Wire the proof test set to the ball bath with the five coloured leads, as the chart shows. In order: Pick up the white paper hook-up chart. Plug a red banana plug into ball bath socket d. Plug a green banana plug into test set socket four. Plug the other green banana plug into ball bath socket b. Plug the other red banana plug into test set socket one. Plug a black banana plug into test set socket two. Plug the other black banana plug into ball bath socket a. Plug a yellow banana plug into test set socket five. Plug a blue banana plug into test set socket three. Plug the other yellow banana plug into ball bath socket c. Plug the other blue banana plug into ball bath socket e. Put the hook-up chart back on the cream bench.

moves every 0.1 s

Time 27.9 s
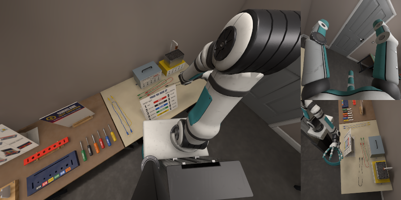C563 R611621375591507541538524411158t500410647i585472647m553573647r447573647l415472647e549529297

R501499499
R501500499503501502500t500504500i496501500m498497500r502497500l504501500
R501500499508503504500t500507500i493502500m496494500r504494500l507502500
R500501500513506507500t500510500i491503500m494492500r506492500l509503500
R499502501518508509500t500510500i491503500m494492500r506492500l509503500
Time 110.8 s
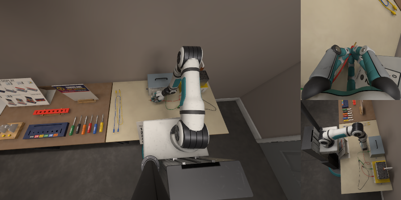C563 R509731373435576497518520596007t500488645i510496645m506508645r494512646l489495646e549584353

hold
hold
hold
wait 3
R501495500500506500500
R500492500500511501500
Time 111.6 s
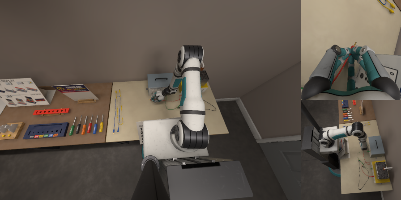C563 R509730373435576501524520595007t500488645i510496645m506508645r494512646l489495646e549583353

R500492500500516501500
R500494499500520501500
R499496499500523500500
R499498500501526500500
R499500500501527501500
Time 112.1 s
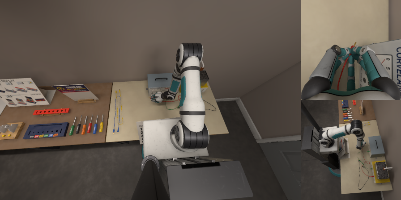C563 R508728374439575524557520580007t500488645i510496645m506508645r494512646l489495646e547579351

R499501499500527501500
R499502499500528500500
R499503499501530500500
R498505500501530500500
R498506501501530500500
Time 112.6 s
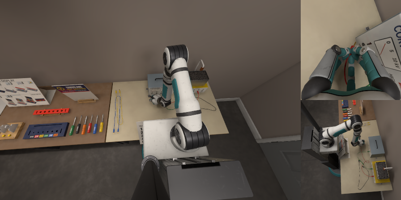C563 R508729375459575553590521539007t500488645i510496645m506508645r494512646l489495646e531581351

R498506502501529500500
R498506502501526500500
R498505504501522500500
R498505506501518500500
R499504507501514500500
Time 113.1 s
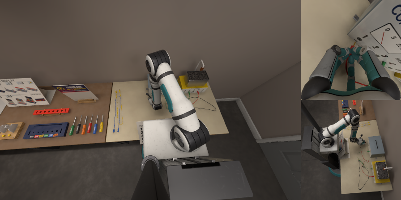C563 R508733378488574566598521494007t500488645i510496645m506508645r494512646l489495646e512585346

R499503507500510500500
R499501505500506500500
R500500503500503500500
hold
hold
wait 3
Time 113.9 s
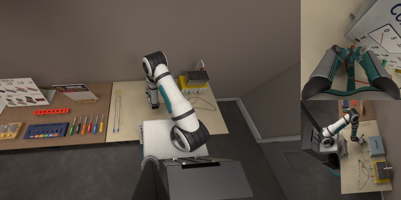C563 R507734380494574567597521486007t500488645i510496645m506508645r494512646l489495646e508586344

hold
R500499501501502500500
R500498502501504500500
R500498502501504500500
R501498503
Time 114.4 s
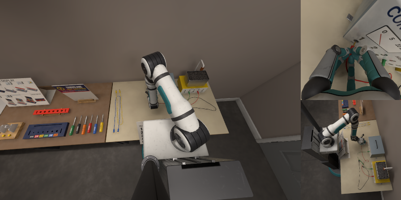C563 R507734381497573568596521482007t500488645i510496645m506508645r494512646l489495646e507586344

R501499502500501500500
R501499502
R501501501
R502502501
R501500502
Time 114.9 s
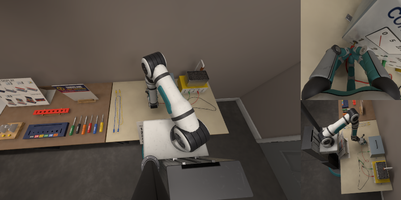C563 R507735383498573568596521481007t500488645i510496645m506508645r494512646l489495646e507587344

R501498502
hold
R501499500
hold
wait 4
R501499502
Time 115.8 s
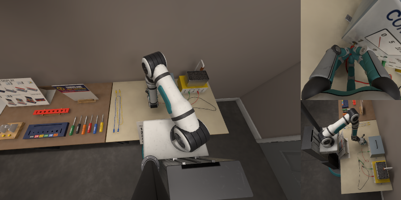C563 R507734383498573568596521481007t500488645i510496645m506508645r494512646l489495646e507587344

R501499505
R500498507
R500497509
R500497510
R500497510
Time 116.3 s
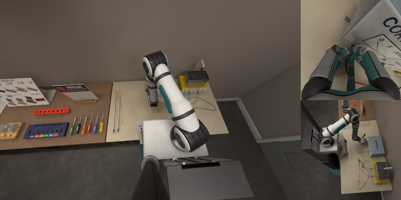C563 R507734386498574567596520481007t500489645i510496645m506508645r493512646l488495646e509586345

R500497511501501501500
R499497512
R499498513
R500499512
R499498510
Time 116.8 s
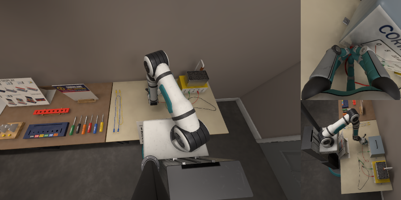C563 R507734388498575567596521480008t500489645i510497645m505508645r492512646l485495647e510585346

R499499510t500500501i499501499m500499499r503496498l506502497
Rt500500501
R498500510t500500499m500499500r503495498
R499500509t500501499
hold
R500501504m500498499
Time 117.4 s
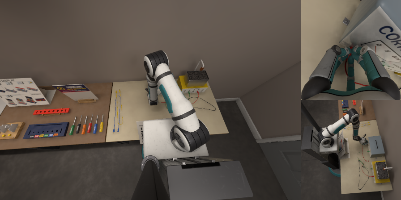C563 R507734388498574567596521480009t500489645i511497645m505509645r491513646l485495646e509585346

R500501500
R500501497l506502498
R501501496
hold
hold
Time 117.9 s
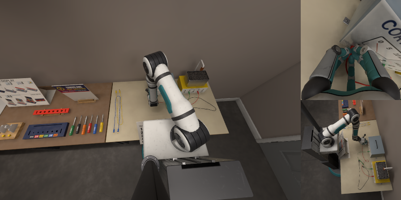C563 R507734386498573568596521480008t500488645i512496645m506508645r494512646l488494646e508586345

Rt500503498i494502497m497496497r503493496l507504496
hold
hold
hold
R501499498
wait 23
Rt500502499i496502498m497497498r502494497
Rt500498500i500500499m500501499r499497498l501502498
Rt500493501i505498501m504506501r496502500l495500500
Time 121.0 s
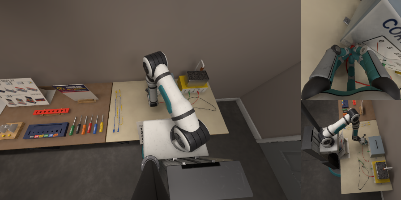C563 R507734386498573568596521480008t500488645i512496645m507509644r494512645l488494645e508586345

Rt500491502i508498502m506508502r494505501l492499501
Rm505507502r494505501l492499501
Ri505499501r494504501
R501496498500499500500t500499500r498502501
R502489493500497500500l500500501
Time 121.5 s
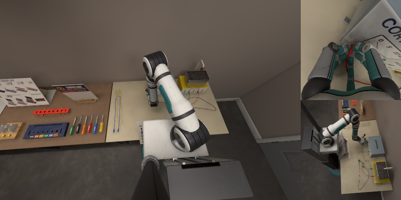C563 R507733385497574568596521481025t500480647i519494647m512516646r487517647l480493646e508586344

R507481487500494500500
R516476482500490500500r501499500l501500500
R526477480500486500500
R533484482500483500500
R537490484499482500500
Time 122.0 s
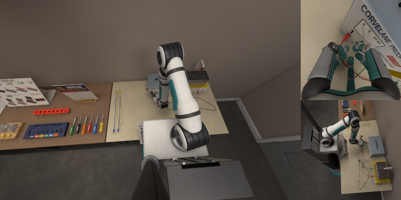C563 R519723376481574564598520505025t500480647i520494647m512516646r488516647l481493647e524576347

R538495486499482501500
R537497489500483501500
R537499490500483500500
R538500490499482500500
R541501490499482500500
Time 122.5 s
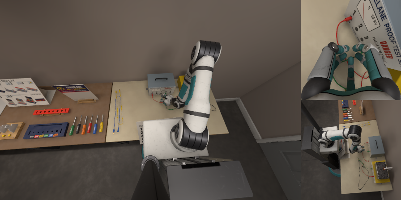C563 R539722370461575554591521537025t500480646i520494647m512516646r488516647l481493647e562575348

R543501490500481500500
R543501491500481500500
R542502491499481500500
R541502491499481499500
R542503490499481499500
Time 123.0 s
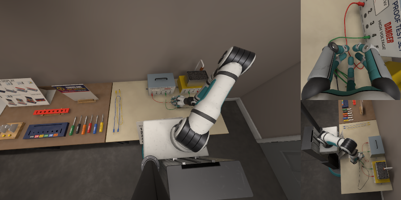C563 R561724365445575537572520566025t500480647i520494647m512516646r488516647l481493647e590575337

R542503490499480499500
R542504490499479499500
R541506490499479499500
R538509490499479499500
R529511490499481499500
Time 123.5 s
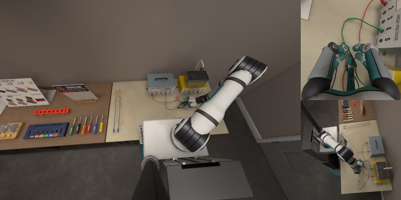C563 R584728359437576513542520589025t500480646i520494647m512516646r488516647l481493647e603581330

R519513492499483499500
R507514496500487499500
R499513498500492500500
R497509499500496500500
R497504499500498499500
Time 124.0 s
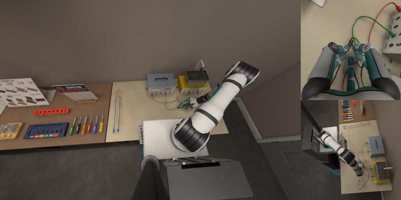C563 R587734356436576502526520595025t500480646i520494647m512516646r488516647l481493647e605589332

hold
hold
hold
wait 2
R498499499
hold
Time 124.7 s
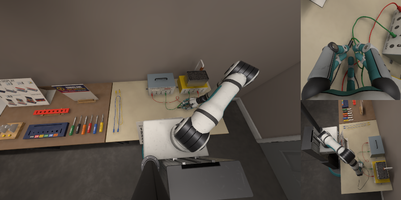C563 R586734356436577501526520595025t500480646i520494647m512516646r488516647l481493647e605589332

hold
hold
R493503499500499500500
R487507498500498500500
R485510497500498501500
R487511498500498501500
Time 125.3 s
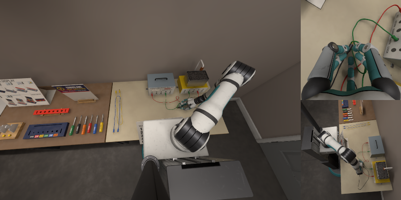C563 R582737356436576500524520595025t500480646i520494647m512516646r488516647l481493647e603592334

R490511498
R493509498
R497506499
R498504499
R499502499r499501500
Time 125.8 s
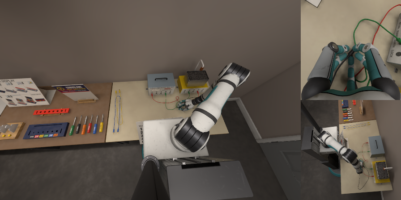C563 R579742356435576499523520595024t500480646i520494647m512516646r490516646l482493646e603596336

Rl498501501
Rr497502501
Rl497501501
Rr496502501l496501501
hold
R500499499r495502502l495501502
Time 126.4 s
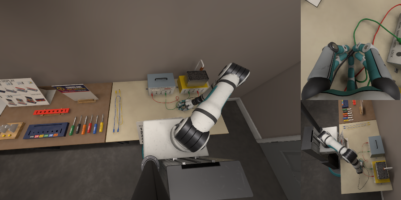C563 R579742356435576499523520595024t500480646i520494647m512516646r490516645l483493646e603596336

Rr495503502l495502502
hold
Rr496503502l495501502
Rt500499500i501499500m501501500r495504502l494501502
Rt500495500i504498500m503504500r492507502l490499502
Rt500494500i506498500m503505500r491509502l487498502
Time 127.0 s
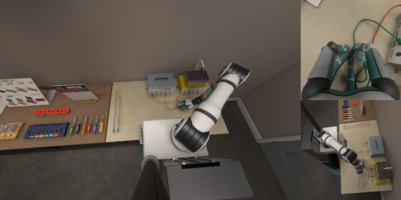C563 R579742356435576499522520595029t500477646i521493647m514518646r488517645l480494646e603596336

Rt500495500r490510502l486498502
Rr490510503l486498502
Rr490510504l486498503
Rm501501500
Rr490510504l487498504
hold
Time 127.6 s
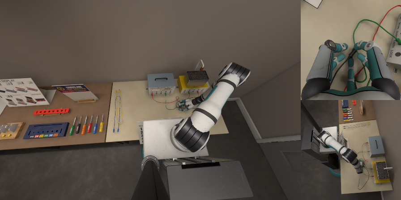C563 R579741356435576499522520595036t500473647i526492647m516522646r485520645l476492645e603595336

R500499499r490510505l487498505
R501495499r490510505l487498505
R503491500r491509504l488498504
R507488500
R512488501r498502501l499500500
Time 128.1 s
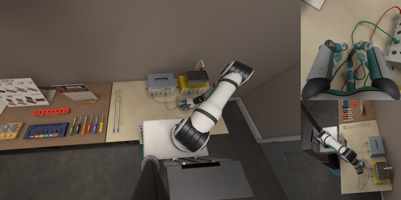C563 R581737356435576499523520595046t500473647i526492647m516522646r476530650l463490649e603592335

R515489501r506495498l508501498
R518492501r508492497l510501497
R520495502l509501498
R515497502
R510499501
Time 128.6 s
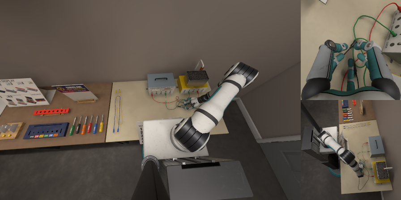C563 R590734357435576499522520595039t500473647i526492647m516522646r483522647l474491647e606591332

hold
R501499499
hold
hold
R494503498500498500500t500501500i499500500r501499500l501501500
R490507498500496501500t500504500i495501500m498497500r503496500l505502500
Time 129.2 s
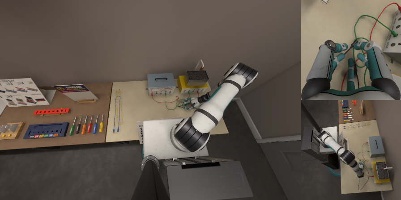C563 R590735357435576498520520596038t500474647i525492647m516522646r484522647l475492647e606592332

R489512498500496501500t500505500i495502500m497497500r503496500
R490514498500497501500t500505500i495502500m497496500r504496500l505501500
R492513498501497501500t500501500i499501500m499498500r501499500l501500500
R495510498t500503498i494502497m497496498r504495497l506502497
R498505499t500501500i499500500m499499500r501499500l501500500
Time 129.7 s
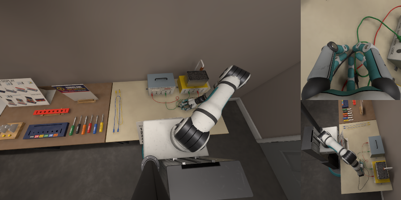C563 R586742356434575495515520597024t500480646i519494646m512517646r489516645l483494645e605598335

R499502499500500500500t500501500i498500500m499499500r500499500l501501500
Rt500503499i495501498m497496498r502497499l504502499
Rt500500501i501500500m500500501r498502501l497500501
Rt500499501r497503502l496499502
Rl495499502
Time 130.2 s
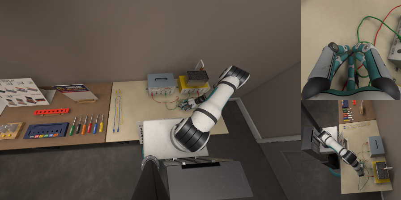C563 R586742357434575495515520597023t500480647i518494646m512516647r490514645l484494645e605599335

Rr496504503l494499502
Rt500503500i498500501m498498500r498501502l499500502
R500501499t500505500i496501501m497495500r500498502l501501502
R500502499t500506499r501498501l502501501
Rt500505500i494502500m497495500r501497501l503502501
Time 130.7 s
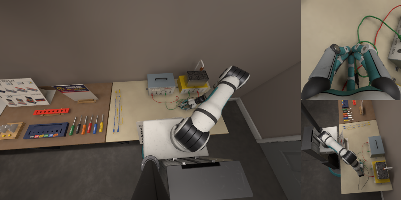C563 R586743357434575495515520597014t500485646i516495647m510513647r493512646l487494646e605599335

Rt500505500i494502500m496495500r501497501l503502501
Rt500504501i494502500m496495500r501496501l503502501
Rt500505500i494502499m496495499r501496500l504503500
Rt500506499i492503500m495493501r502495500l505503500
Rt500508499i491503501m494493501r503494500l506504501
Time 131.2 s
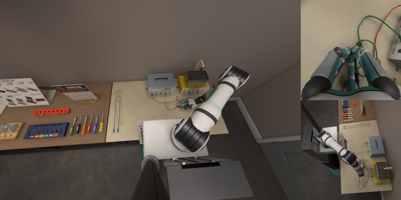C563 R586743357434575495515520597007t500489648i511496650m507509651r495510648l490495648e605599335

Rt500508498i490503499m493491498r504492501l508504501
Rt500510498i489504497m493491496r504491500l509504500
Rt500511497r504490497l503502496
Rm493492496r503492497l506503497
Rt500513493i485505493m489487492r507488494l513505494
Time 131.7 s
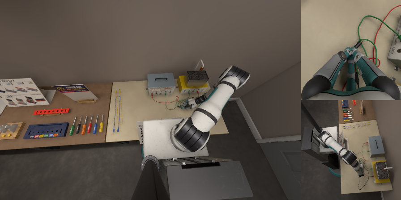C563 R586742357434575495515520597004t500490651i509497652m508508652r496507651l491496651e605599335

R499502498t500517490i479507489m485482488r511483490l520508491
R502502496t500519488i475509486m483478486r513479487l524508487
R507501492i475509486m483480486
R513501488m483480486l522508487
R516500486
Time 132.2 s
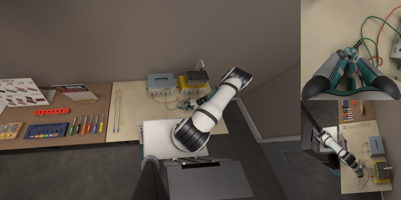C563 R590742353434575495515520597003t500490650i508497651m507507652r497507651l493497651e608599333

R518500485
R516501486
R512500489
R508500492
hold
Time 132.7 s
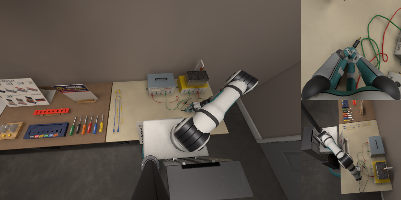C563 R597742348434575495515520597003t500490650i508497651m507507652r497507651l493497651e612600328

hold
hold
hold
R500499499t500517490i479508488m485482488r511482489l520507489
R500498499t500505494i491504493m493492493r503493494l507503494
Rt500494497i507499497m502505496r494505497l493498497
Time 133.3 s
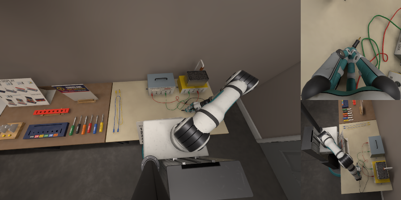C563 R597742348434575495515520597004t500489650i508497651m507508652r496508651l492497651e612600328

R499498499t500490497i514496497m506511497r491511497l487496497
R499495499r489513497l484495497
R499491499i507498498m503506498r491509496l488497496
R499484499m501502498r497503498l496499498
R499480499r501499500l501501500
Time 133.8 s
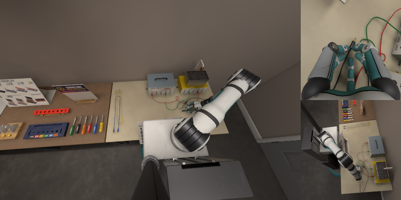C563 R597738348434575495515520597027t500480647i519493647m512516647r486519645l478493645e611596328

R499481499r502498501
R499485498l502501501
R500490499
R499494499
R499497500
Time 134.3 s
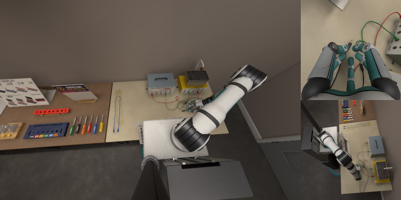C563 R597732348434575495515520597025t500480647i519493646m512517646r488517646l480494647e610590327

hold
hold
hold
R494505498
R489512497500500499500
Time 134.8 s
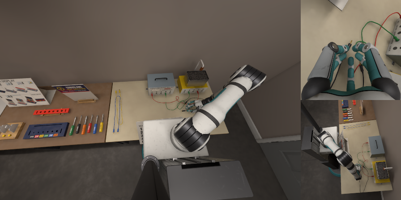C563 R595733348434575495515520597025t500480647i519493646m512517646r488517646l480494647e610590327

R488516497500500498500
R489517498500500498500
R491515498
R494511499500500499500
R497508499
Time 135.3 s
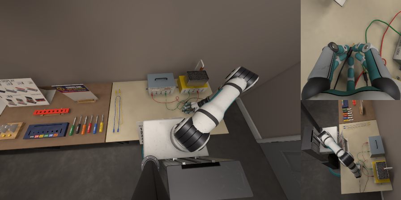C563 R591741347436576494516520597025t500480647i519493646m512517646r488517646l480494647e609596330

R498505499
hold
hold
Rr498501502l497501501
Rr497501502
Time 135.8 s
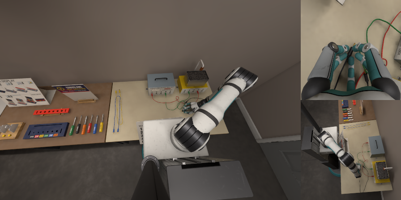C563 R591742347436577494516520597024t500480647i519493646m512517646r490516646l483493646e609597330

Rl496501501
hold
Rt500502500i499501500m499499500r498500501l499501501
Rt500505500i496502500m497496500r501497501l503502501
Rt500505500m495493500l506503501
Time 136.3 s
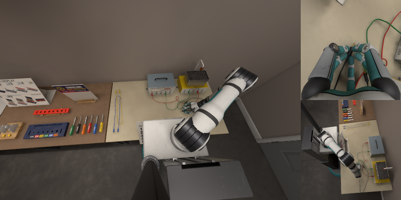C563 R591742347436577494516520597019t500483647i517495647m510515647r491514646l484494646e609597330

Rt500505500i495501500m497496500r501496501l503502501
R499500499t500505500i495501500m497496500r499500500l499501500
Rt500505500i495501500m498497500
Rt500501499i498501498m499498498r501497498l504502498
Rt500503497i495502496m496494496r504492497l508504496
